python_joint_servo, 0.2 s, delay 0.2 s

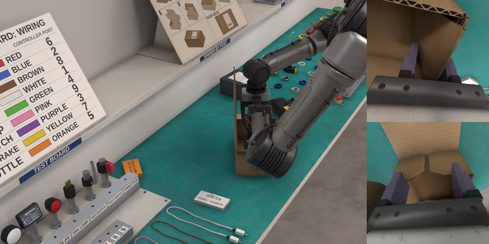R joints 27 38 -61 95 42 -79 -61, 416 -215 897, 0 0 -100, -94 -35 0, 75. L joints 29 14 -79 87 31 -78 92, 343 -9 853, 2 -5 -100, -35 93 -6, 33. Torso joints 569. Base. Camera -33 1323 1816, 37 -78 -51, -91 -40 -5
right.servo_j([0.469, 0.656, -1.068, 1.666, 0.740, -1.382, -1.064])
right.gripper.move(0.075)
left.servo_j([0.498, 0.249, -1.374, 1.520, 0.541, -1.353, 1.611])
left.gripper.move(0.033)
torso.move(0.569)
base.move(0.000, 0.000, 0.000)

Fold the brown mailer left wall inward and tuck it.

right.servo_j([0.453, 0.655, -1.077, 1.659, 0.721, -1.361, -1.061])
right.gripper.move(0.076)
left.servo_j([0.496, 0.243, -1.383, 1.501, 0.543, -1.389, 1.611])
